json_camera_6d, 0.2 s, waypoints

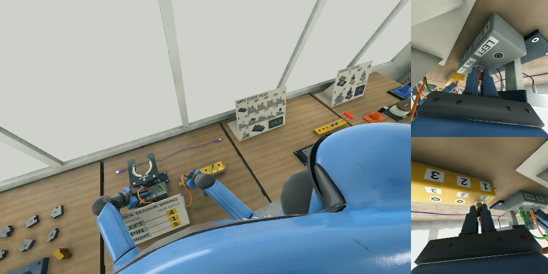R -109 235 842, -53 15 84, -57 67 -47, 13. L -320 304 793, 45 10 89, -71 -56 42, 13. Base. Camera 1738, 0 -59 -81
{"right": {"position": [-0.109, 0.235, 0.842], "rotation": [0.634, 0.724, 0.273, -0.567, 0.675, -0.473], "gripper": 0.013}, "left": {"position": [-0.320, 0.304, 0.793], "rotation": [-0.543, 0.821, 0.177, -0.712, -0.562, 0.421], "gripper": 0.013}, "base": [0.000, 0.000, 0.000]}

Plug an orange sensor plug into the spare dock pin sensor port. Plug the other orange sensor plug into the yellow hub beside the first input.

{"right": {"position": [-0.108, 0.234, 0.840], "rotation": [0.635, 0.723, 0.273, -0.568, 0.676, -0.469], "gripper": 0.000}, "left": {"position": [-0.321, 0.303, 0.792], "rotation": [-0.547, 0.819, 0.176, -0.713, -0.565, 0.415], "gripper": 0.000}, "base": [0.000, 0.000, 0.000]}
